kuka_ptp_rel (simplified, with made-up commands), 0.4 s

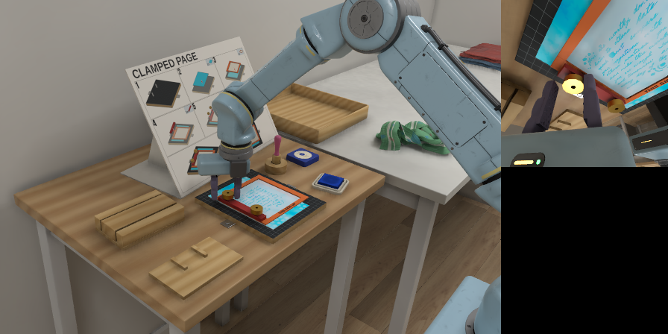R joints 9 50 12 87 -27 52 -146, 646 -12 842, 0 0 -100, -63 -78 0, 36. Torso joints 495. Camera 44 682 1383, 56 -69 -46, -76 -65 5

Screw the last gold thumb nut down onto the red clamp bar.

PTP_REL {A1 -0.05, A2 0.07, A3 -0.03, A4 -0.10, A5 0.01, A6 0.04, A7 -0.01}
GRIP(0.2)
